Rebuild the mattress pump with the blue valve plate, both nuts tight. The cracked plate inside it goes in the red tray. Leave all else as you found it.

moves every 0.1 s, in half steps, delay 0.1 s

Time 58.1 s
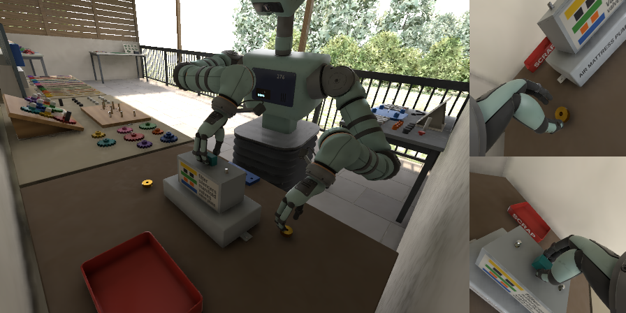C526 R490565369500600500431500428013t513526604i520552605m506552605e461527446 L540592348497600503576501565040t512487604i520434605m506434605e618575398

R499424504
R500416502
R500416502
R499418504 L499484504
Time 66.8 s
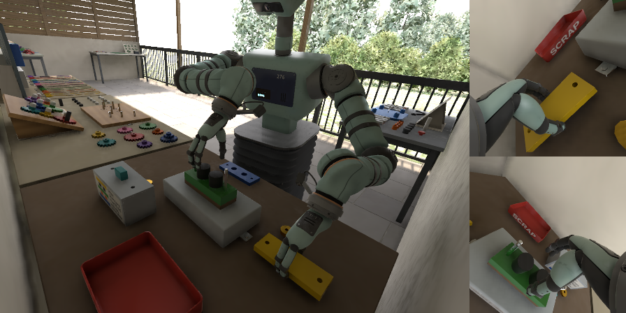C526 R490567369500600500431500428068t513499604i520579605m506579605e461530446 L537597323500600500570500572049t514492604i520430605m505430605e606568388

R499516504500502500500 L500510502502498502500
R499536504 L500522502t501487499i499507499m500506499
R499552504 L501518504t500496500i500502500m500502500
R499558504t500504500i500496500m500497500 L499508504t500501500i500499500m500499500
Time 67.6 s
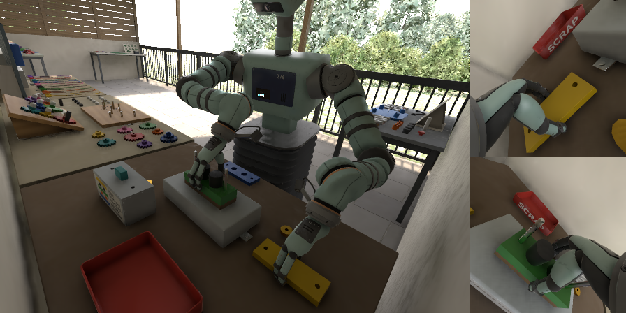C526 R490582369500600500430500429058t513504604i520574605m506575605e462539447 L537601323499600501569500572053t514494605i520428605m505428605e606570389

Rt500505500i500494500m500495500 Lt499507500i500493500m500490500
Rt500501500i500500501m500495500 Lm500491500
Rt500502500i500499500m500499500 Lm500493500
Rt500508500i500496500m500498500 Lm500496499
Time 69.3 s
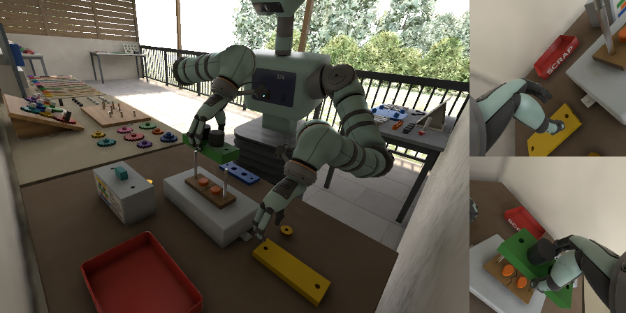C526 R489555370500600500430500429049t513508604i520570605m505570605e460523446 L523585336499600500569500572044t513489605i520432605m505431606e601567386

R440506561 L427464574t500491499i500504500m500504499
R429510573 L427464574t500499500i500501500m500501500
R423512579 L429466571500502498500t500494499i500504500m500505499
R423512579 L435470566t500503500i500499500m500501500
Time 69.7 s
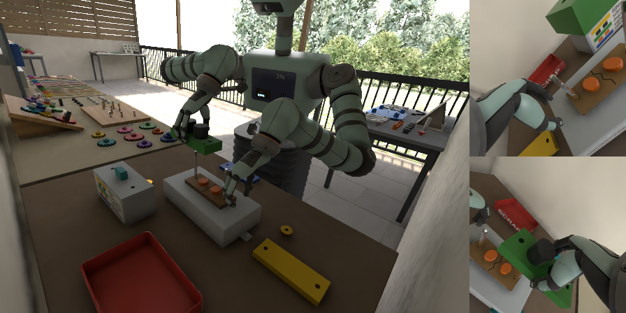C526 R476556381500600499430500429049t513508604i520570605m505570605e446525456 L507578352499600500569500572035t513483604i520436605m505435605e588567386

R424514578 L450480552500500500500t500502500i500499500
R429518573e444526578 L465492537m500499500
R436526566 L481508522
R442536559 L492518510m500499500
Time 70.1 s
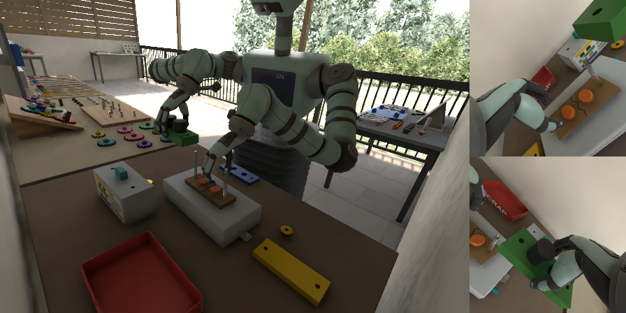C526 R460560398500600499430500428049t513508604i520570605m505570605e431529474 L495574363500600500569500572036t513485604i520436605m505436605e577565386

R450544551 L499512506
R458552544 L502502502
R468562536502500500500
R473572529
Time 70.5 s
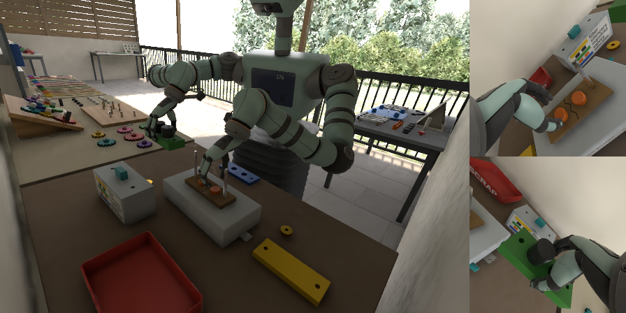C526 R448570409501600500430500429049t513508604i520570605m505570605e424536489 L494577364500600500569500572037t513486604i520435605m505435605e576567387

R481580520
R489580514
R496564507
R501546504
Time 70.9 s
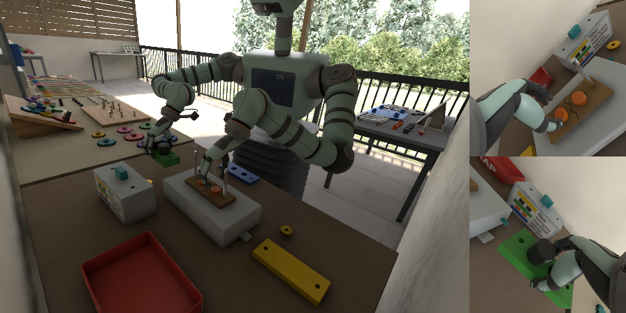C526 R443588414500600501430501428049t513508604i520570605m505570605e424545497 L494577364500600500569500572037t513486604i520435605m505435605e577567387

R503522503
hold
hold
hold
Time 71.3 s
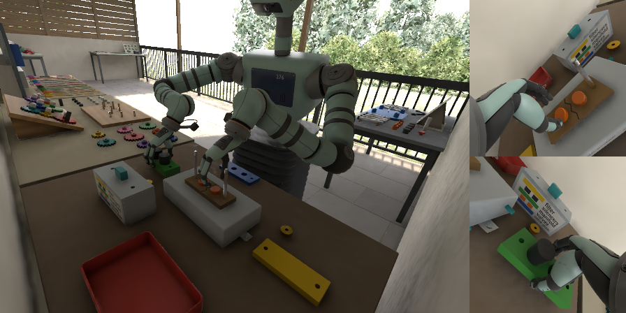C526 R443595414500600500430501428049t513508604i520570605m505570605e425549498 L494577364500600500569500572037t513486604i520435605m505435605e576567387

hold
R502494498 L504498501
L504500501
L504498501
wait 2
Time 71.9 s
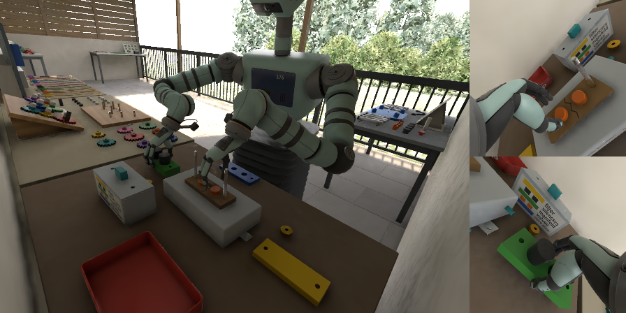C526 R443595414500600500430501429049t513508604i520570605m505570605e425549498 L494577364500600500569500572037t513486604i520435605m505435605e577567387

R504510501t500518498m501492499 L504512501
R502526500498498500500t500514499i500493500m501494499 L504526501t500497500i500503500m500502500
R502520500t500505500i500498500m500498500 L504528501t500495500i500505500m500504500
R502508502t500499500i500501500m499500500 L502522502i500505500m500504500
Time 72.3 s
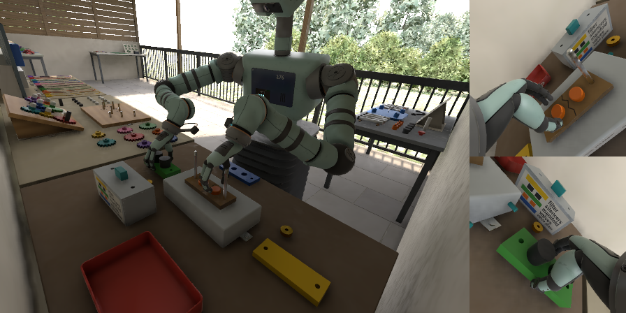C526 R443599414501600500431500428049t512508604i520570605m506570605e426551498 L495582364500600500569500572035t513484604i520437605m505436605e578568388

Rt501499500i500501500m499501500 L502512502t500496500i500505500m500504500
Rt501498500i500502500m499502500 Lt500496500i500505500m500504500
Rt500498500i500502500m500503500 Li500505500m500504500
R502498500t500495500i500506500m500506500 L502496500t500496500i500505500m500504500
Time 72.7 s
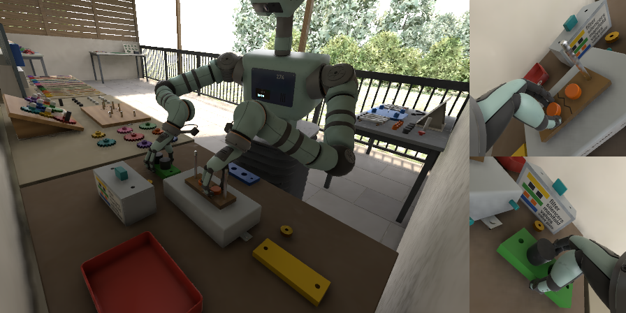C526 R443599414501600500431500428054t513506605i520572605m505572605e426552499 L495584364500600500569500572025t513480604i520443605m505441605e579570389

Rt500493500i500507500m500507500 Lt500501500i500501500m500504500
Ri500506500 Lt500501500m500504500
Rt500497500m500503500 Lt500496499i499503499m500501500
Lt501488498i499506499m500502499
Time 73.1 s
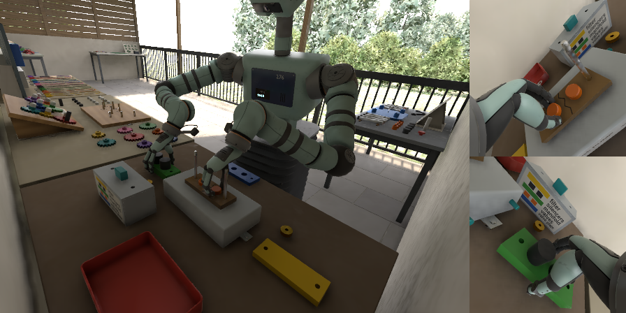C526 R444599414501600500431500428067t513499605i520579605m505579605e426552498 L495584364500600500569500572023t513481605i520444606m505445605e579570389

R502492502 L502494502t501486496i499507498m500503498
R502472502 L502472500t501487497m500504498
R502450500 L502444500i499508498m500505498
R502432500 L502416502t501488497m500506498
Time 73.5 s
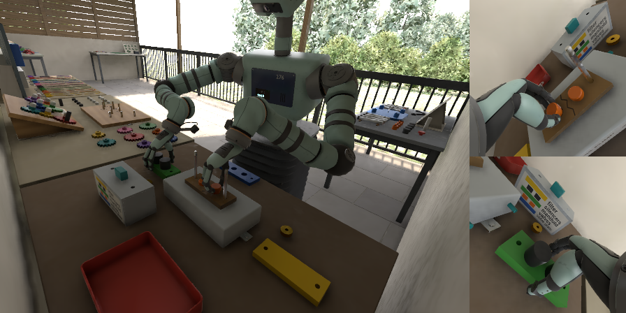C526 R443596414501600500431500428068t513499605i520579605m505580605e425551498 L495580364500600500569500572020t513478604i520445605m505444605e578569388

R502424500t500502500i500497500m500498500 L502400502
R507436497t500508500i500492500m500492500 L505400497t501487497
R512458490t500512500i500488500m500488500 L506414491
R528474475t500511500i500488500m500488500 L511440480
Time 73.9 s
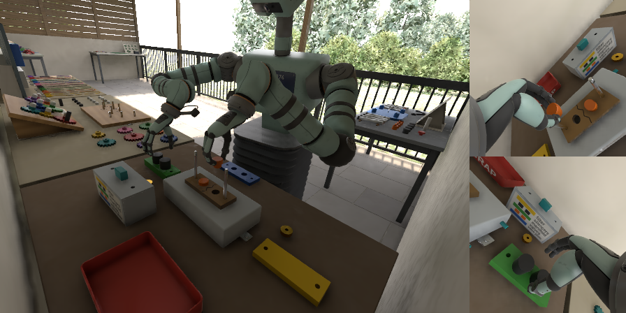C526 R444582413501600499431500428059t513503605i520574605m505575606e424544496 L495560363500600500569500572020t513478604i520445606m506445605e573559384

R543482460t500501500i500499500m500499500 L515466467t501486496
R559484445t500507500i500497500m500497499 L521498451i499508498
R572484434t500503500i500498500m500497500 L528524438t502485496m499506498
R575484430 L532544429i498509498m499507498
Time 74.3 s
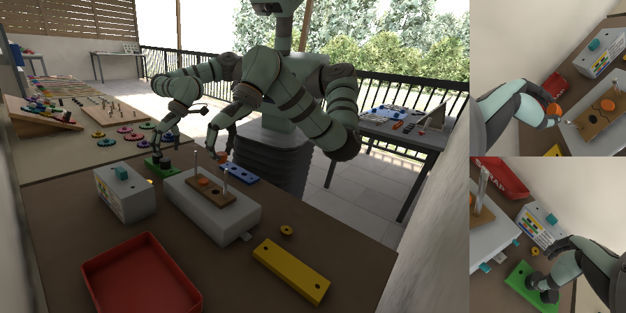C526 R454579403501600500431500428044t513511605i520567605m505568605e427543484 L498556354500600501569500572020t512478604i521445606m506445605e574554381

R574482432t500502500i500498500m500498500 L533558423t502484495i498510497
R574480432t500509499i500494500m500495499 L534562421
R574480432t500501500i500499500m501500500 L534562421m500507497
R571484436 L534564421
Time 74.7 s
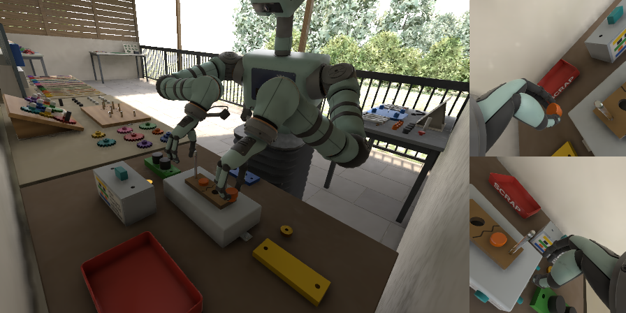C526 R471575387500600500431501428033t513517604i520563605m505563605e439541465 L505569337500600501569499572020t513478604i520446606m505445605e581558381

R566486441 L531566425
R553492454 L525570440496500499500
R535502469 L518572457
R518512483 L509560477
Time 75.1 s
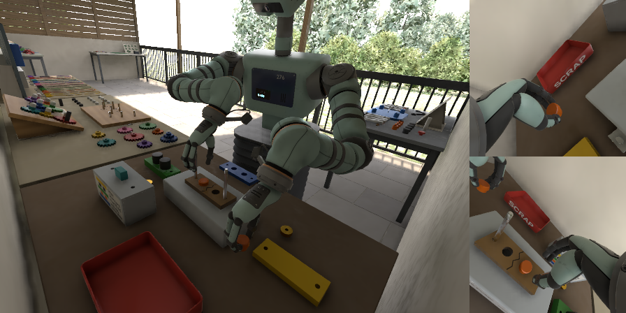C526 R484574375500600500431501428037t513515605i520564605m506565605e454538452 L511585322500600501570499572020t513478604i520446606m505445605e583560382

R507520495 L503544495
R502514500 L500524502
R502502502500502500500
hold
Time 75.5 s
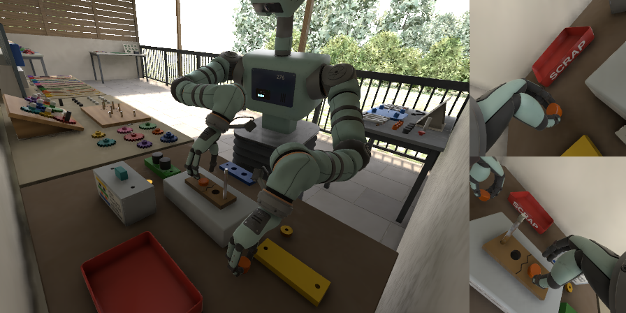C526 R486577373500600500431500428037t513515605i520564605m506565605e457540450 L512594319500600500570500572020t513478604i520446606m505445605e583563383

hold
R499498504
hold
hold
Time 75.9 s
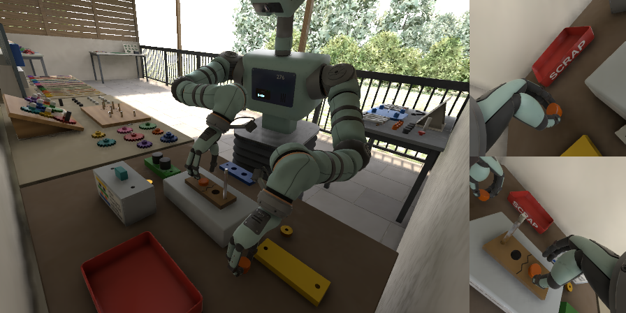C526 R486577373500600500430500429037t513515605i520564605m506565605e458540450 L512594319500600500569500572020t513478604i520446606m505445605e583563383

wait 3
R497496505 L499494504
hold
hold
L499496504
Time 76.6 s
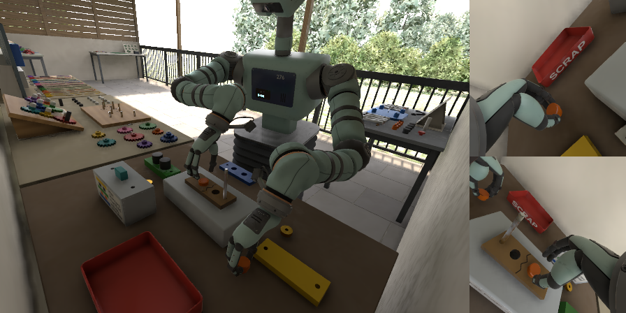C526 R485577373500600500430500429037t513515605i520564605m506565605e457540450 L512594319500600500569500572020t513478604i520446606m505445605e583563383

hold
R501500504 L499498504500500502500
R501512504 L499502504501500504500
R499524504t500503500i500497500m500497500 L502508502503500507500
R499526504500498502500t500505500i500495500m500495500 L502512502503500505500
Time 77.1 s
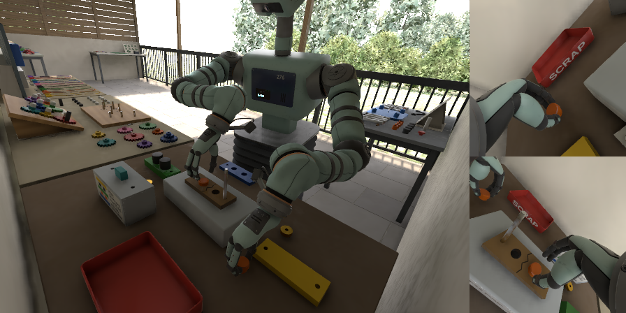C526 R486579373500600500430500429037t513515605i520564605m506565605e457541451 L512594319499600500570501572020t513478604i520446606m505445605e584563384

R499522504i500494500m500495500 L502514502t502488497i499507498m500505498
R501512504t500505500i500494500m500495500 L499510504t501496499i500502499m500502499
Rt500505500i500494500m500495500 L499504504t500501500i500499500m500499500
R500498502t500505500i500494500m500495500 Lt500501500i500499500m500499500
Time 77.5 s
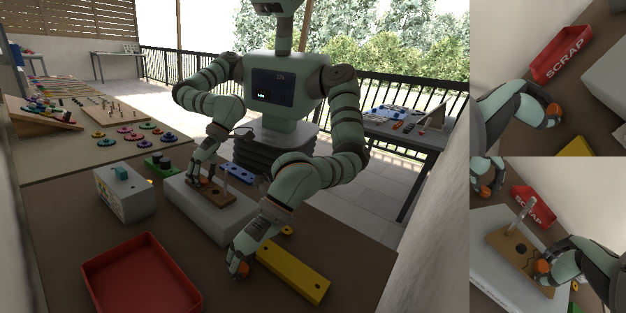C526 R486584373499600500431500428027t513519605i520558606m506560605e458544451 L512598319496600502570501572020t513479604i520446606m505445605e584564384

Rt500505500i500499500m500494500 Lt500501500i500498500m500498500
Rt500502499i500498499m500499499 Lt500502500i500498500m500497500
Rt501508498i499495499m499497499 Lt500505500i499493500m500494500
Rt501514496i499492498m499495497 Lt500507500i499492500m500493500
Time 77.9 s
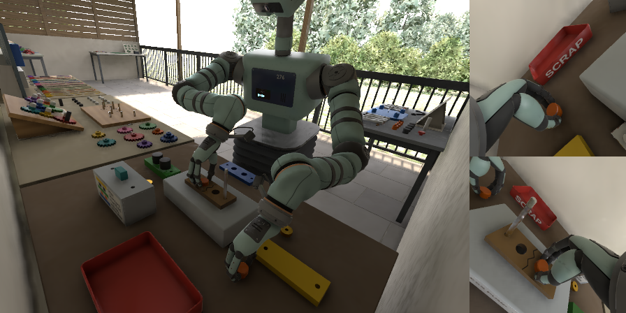C526 R486584373499600500431500428023t513521605i520556606m506556606e458543451 L512598320496600502570501572025t513481604i521443606m505443605e584564384

Rt502518495i498490497m499492497 Lt500504500
R501494504 L500492502t500502500
R501474504 L502472502
R499448504 L501446504
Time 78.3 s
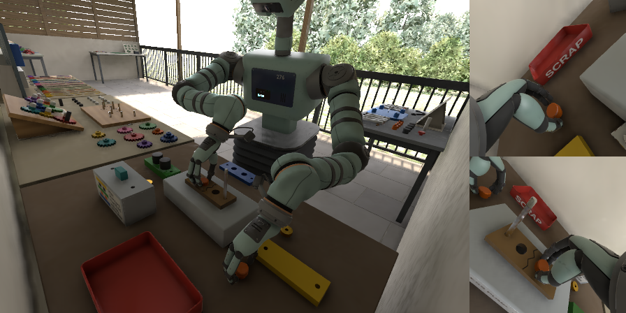C526 R486584373500600500431500428020t513522604i520555605m505555605e458544451 L512598319496600502570501572037t513486604i520436606m505436605e584564384

R499424504 L499420504
R499406504 L499404504
R497402505e496444491 L498396508
R492412507e495446495 L495402515t500502500i500498499m500497500
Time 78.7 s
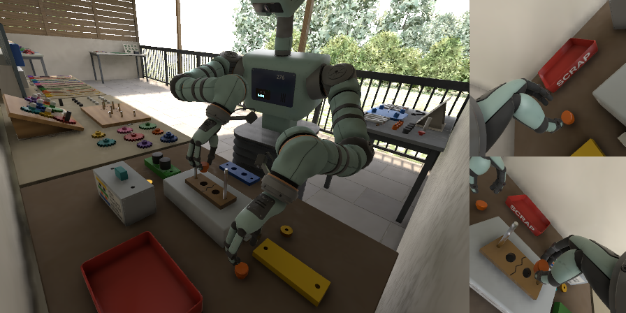C526 R485569373500600500431500428020t513522604i520555605m505555605e457536450 L512582319497600501569501572038t513486604i520435606m505436605e584559381

R483432511 L490416527t500508500i500492499m500492500
R471454518 L483430541t500513500i500487500m500487500
R458480526 L473448560t500513500i500488500m500488500
R447504529 L465464576500500498500
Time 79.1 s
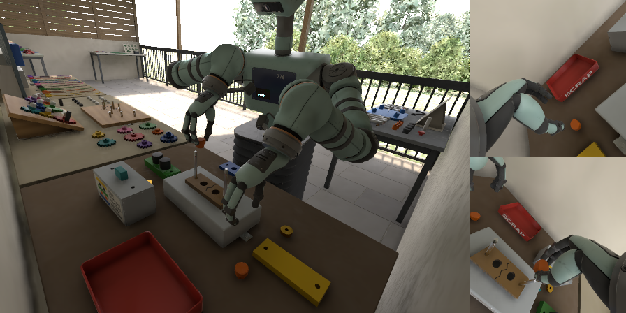C526 R482554375499600500431500428020t513522604i520555605m505555605e453527450 L510564325496600501569502572051t512493605i520428605m505428605e582552379

R435528535 L460476588
R426544539t501517495 L459484595500500498500e471514512
R423548543 L458490597500502498500
R423550543 L459494593498502498500
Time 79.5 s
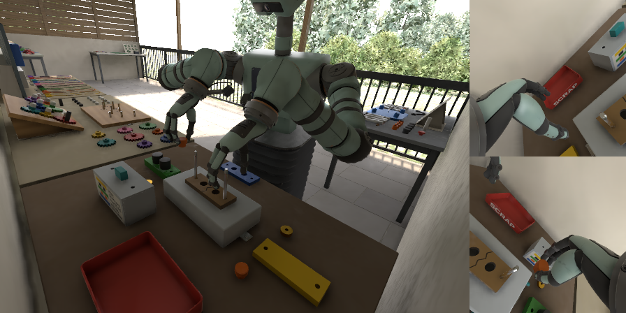C526 R468560382499600500431500428020t513522604i520555605m505555605e443532460 L501559343498600501569501572067t512501604i520421605m505421605e578554380

R424550541 L463504584
R422550540 L470518573500500498500
R424550541 L475534558
R424550541 L480546547
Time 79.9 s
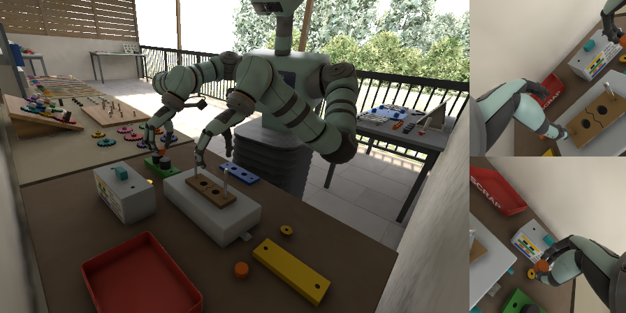C526 R450572391500600500431500428020t512522604i520555605m505555605e433540474 L493561361499600500570501572068t512501604i520421605m505421605e572557383

R424550541 L486560534
R426550539 L493566521
R437546533 L499558512
R451542526 L501544506
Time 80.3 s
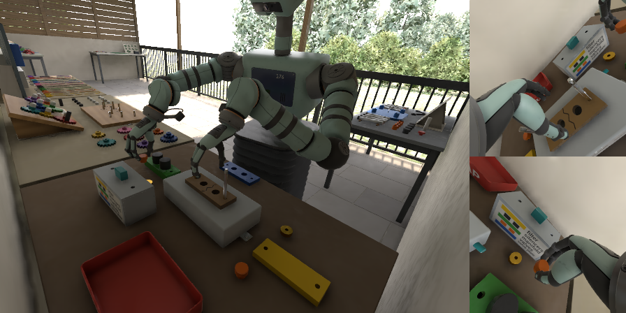C526 R433584399500600500431500428020t512522604i520555605m505555605e427546488 L490574368499600500570501572068t512501604i520421605m505421605e572565387

R472538516 L502522502
R488532508 L502504500500500500500
R499518504
R502504502
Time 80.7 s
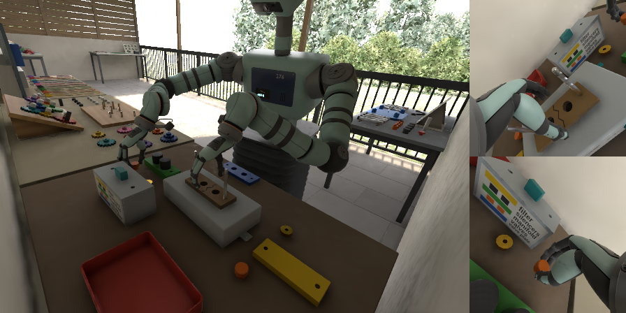C526 R426593403500600500431500428020t512522604i520555605m505555605e426549494 L489580369499600500570500572068t512501604i520421605m505421605e574568389

hold
hold
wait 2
R504496499 L504496501
L504498499
